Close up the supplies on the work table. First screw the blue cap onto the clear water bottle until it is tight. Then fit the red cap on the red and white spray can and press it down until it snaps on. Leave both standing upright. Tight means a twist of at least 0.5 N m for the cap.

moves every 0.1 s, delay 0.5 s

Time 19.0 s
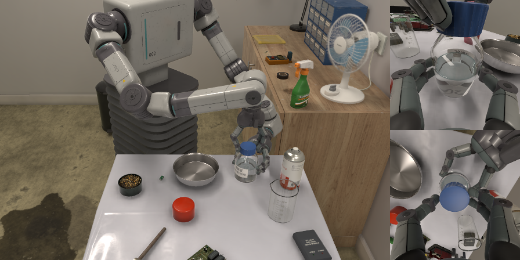C532 R548672499500600500592500539058t500460646i512535647m488535647e454630504 L549694501450525417414500551074t500547646i512457647m488456647e550660640

R498499501500446500500
R498498501500446500500
R498498501500445500500
R499498501500445500500e502495499
R499499500500446500500
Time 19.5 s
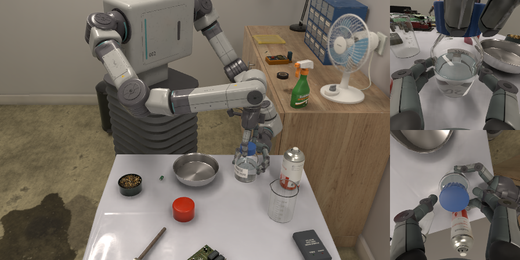C532 R547672500500600500516500599066t500457646i512541647m488541647e453625501 L549694501450525417414500551074t500547646i512457647m488456647e550660640

R499499500500446500500
R499498500500446500500
R499498500500445500500
R499499500500445500500
R499498500500446500500
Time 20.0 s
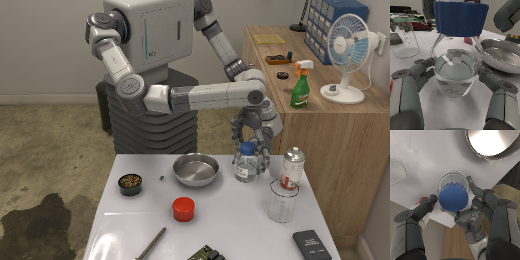C532 R547672500500600500424500565066t500457646i512541647m488541647e453622499 L549694501450525417414500551074t500547646i512457647m488456647e550660640

R499498500500446500500
R500498501500445500500e502497500
R500499501500449500500
R499499501500467500500
R499498500
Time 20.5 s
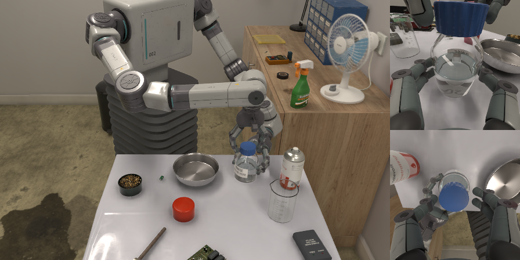C532 R547672499500600500405500470066t500457646i512541647m488541647e452618497 L548694501450525417414500551074t500547646i512457647m488456647e550660640

hold
hold
Rt500503500i500497500m500497500 Lt500481498i500515498m500514499
Rt500505500i500495500m500495500 Lt500474496i500520497m500519497
Lt500473496m500520497
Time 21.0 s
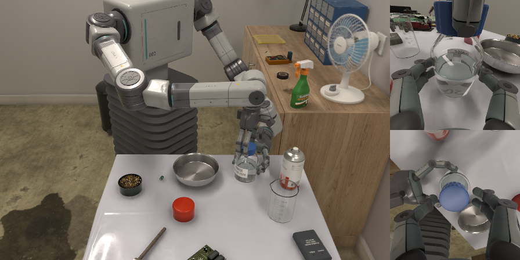C532 R547672499500600500455500411066t500457646i512541647m488541647e452616496 L548694501450525417414500551074t500547646i512457647m488456647e550660640

Rt500505500i500495500m500495500 Li500521497m500521497
Rt500505500i500495500m500495500
Rt500505500i500495500m500495500
Rt500500499i500495500m500495500
Ri500495500m500495500
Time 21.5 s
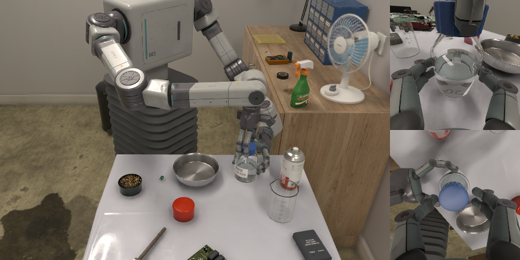C532 R547672499500600500455500411060t500460646i512538647m488538647e452616496 L549695501450525417414500551073t500547646i512457647m488457647e550660640

Rt500499500i500495500m500495500
Ri500495500m500495500
Rt500505499i500497499m500497499
Rt500516497i500491498m500491498
Rt500524494i500485496m500485496
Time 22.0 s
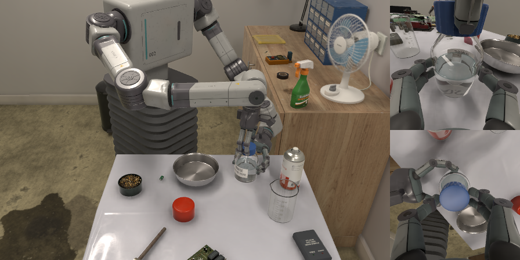C532 R547672499500600500455500411051t500463645i512531647m488531647e452616496 L548695501450525417414500551073t500547646i512457647m488457647e550660640

Rt500525493i500483495m500483495
R499498501500503500500t500525493i500481495m500481495
R499498501500519500500
R499498501500537500500
R499498501500545500500
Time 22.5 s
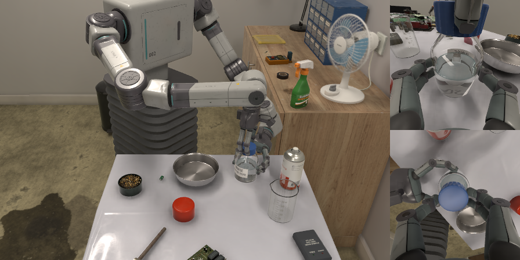C532 R547673499500600500455500411047t500465645i512529646m488529646e452616496 L549695501450525417414500551073t500547646i512457647m488457647e550660640

R499498501500546499500
R499498502500547499500
R499498502500547500500
R499498502500547500500e503508505
R499498502500548500500
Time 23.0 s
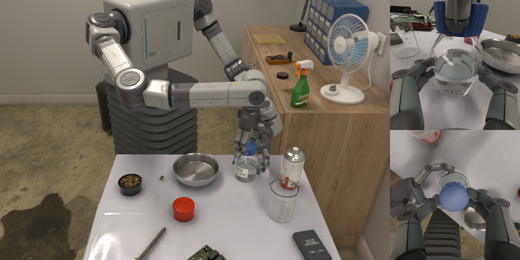C532 R547673499500600500420500440046t500466645i512528646m488529646e453617497 L549694501450525417414500551073t500547646i512457647m488457647e550660640

R499498501500547500500
R499498501500544500500
R499498501499528500500
hold
hold
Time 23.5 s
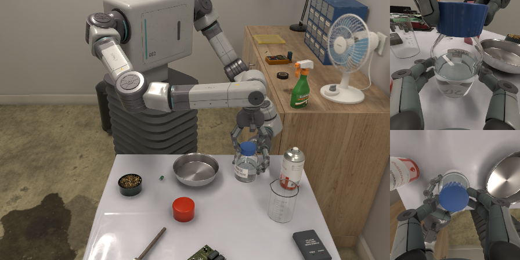C532 R547673499500600500401500515046t500466645i512528646m488528646e453621498 L548694501450525417414500551073t500547646i512457647m488457647e550660640

hold
R499498501500523499500
R499498501500542499500
R499498501500532500500
hold
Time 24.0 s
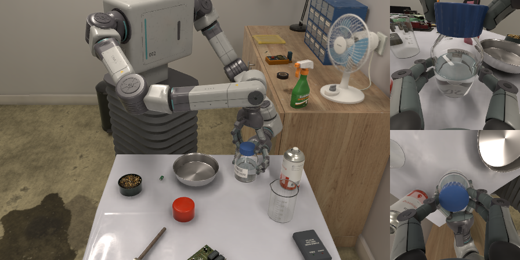C532 R547673500500600500421500562045t500466645i512528646m488528646e453622499 L548694501450525417414500551073t500547646i512457647m488457647e550660640

hold
hold
Rt500513498i500490498m500490498 L500498501t500486499i500511499m500511499
R499497501t500501500i500499500m500499500 L500498502t500499500i500500501m500500501
Rt500499500i500501500m500501500 Lt500501500i500499500m500499500
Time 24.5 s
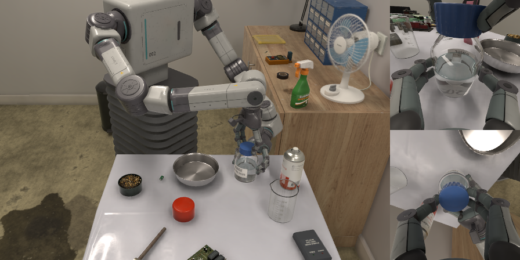C532 R547673500500600500451500587045t500466645i512528646m488528646e453623499 L548694501449525418415500552073t500547645i512457647m488456647e550660640

Rt500499500i500502500m500502500 Lt500501500i500499500m500499500
Rt500499500i500502500m500502500 L500499501t500502500i500499499m500499499
Rt500498500i500503500m500502500 Lt500502500i500498499m500498499
R499497501t500491500i500512500m500511500 Lt500508500i500491500m500492500
R499496501t500486500i500516500m500515500 L500498502t500514500i500486500m500486500
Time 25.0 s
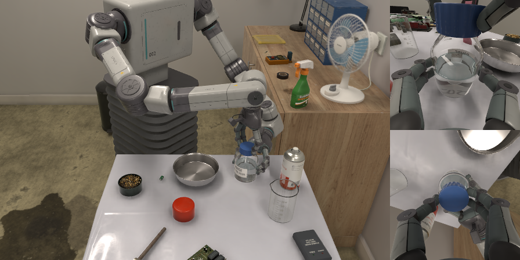C532 R547673500500600500451500587049t500464645i512529647m488530647e453623499 L548694501449525418415500553076t500548645i512455647m488454647e550660640

R499490500t500483500i500519500m500519500 L502497507t500515500i500484500m500484500
R497483498500501499500t500485500i500517500m500517500 L506496513t500510500
R486476490499505498500t500492500 L510493522
R474476480498509496500t500498500 L513491531t500501500e511498528
R465485471499513494500 L511491537t500499500i500499500
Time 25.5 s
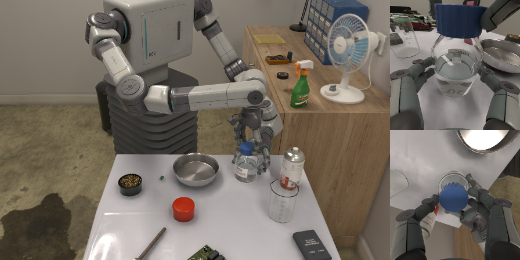C532 R547672500500600500452500588061t500458646i512536647m488537647e453623499 L549694501450525417414500551087t500554645i512450647m488450647e550660641

R460498468499515493500 L506491539
R460506468499516492500e451511491 L499491538
R460509467499516492500e450511494 L496491537500500500500
R461510467500516492500 L493494529
R462509469501516492500 L494496518
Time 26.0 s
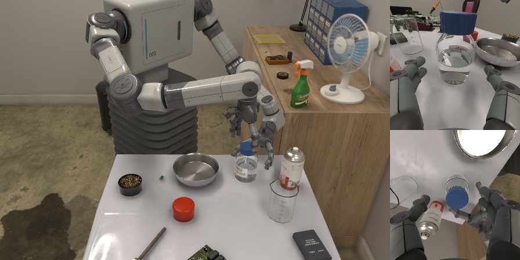C532 R540663493505600498461504592096t500443646i512556647m488556647e441621493 L554692512451525417414500551113t500566645i512436647m488436647e554660654

R461509468501516491500 L497497508
R462510468501516491500 L499498502
R461512467501516491500
R463514470502515491500
R466520473503515491500
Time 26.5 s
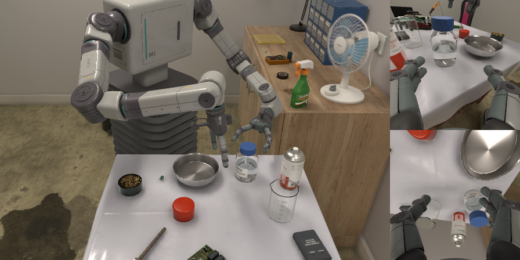C532 R516667474520598493495508600095t500443646i512556647m488556647e413625490 L553688531451526417414500551112t500565645i512436647m488436647e555659671

R471525477502513492500
R481524486501508495500
R491520494
R499510500
R500502501500500500500
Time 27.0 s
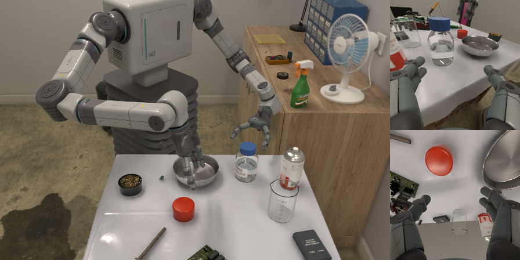C532 R496676456534594489525502597095t500443646i512556647m488556647e388623494 L553688531451526417414500551112t500565645i512436647m488436647e555659672

hold
hold
hold
hold
R501498502 L500499502
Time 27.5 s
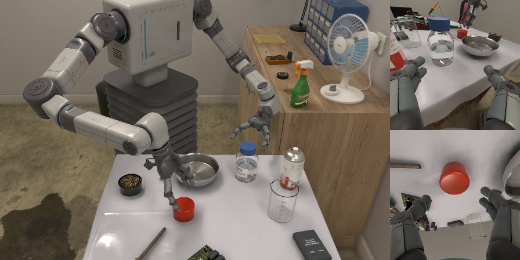C532 R492685452537592487532500595095t500443646i512556647m488556647e383624496 L553688531451525417414500551112t500565645i512436647m488436647e555659672

hold
L500499502
hold
hold
R500505501t500503500i500499500m500498500
R500512501t500505500i500496500m500496500
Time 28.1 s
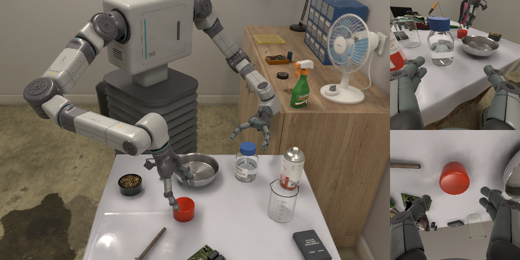C532 R492685452537592487532500595095t500443646i512556647m488556647e383624496 L553688531451525417414500551112t500565645i512436647m488436647e555659672

R500521501
R500527500i500496500m500496500
R500524501i500496500m500496500
R500515501t500501500i500496500m500496500
R499506501t500502500i500496500m500496500
Rt500503500i500496500m500496500
Rt500503500i500496500m500496500
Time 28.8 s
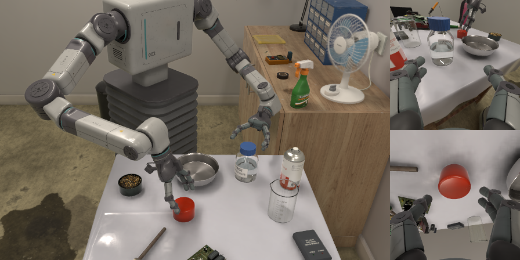C532 R492692452537592488532500595088t500448646i512553647m488553647e384627497 L553688531451526417414500551112t500565645i512436647m488436647e555659672

Rt500503500i500496500m500496500
Rt500503500i500496500m500496500
Rt500503500i500496500m500496500
Rt500503500i500495500m500495500
Rt500503500i500495500m500495500
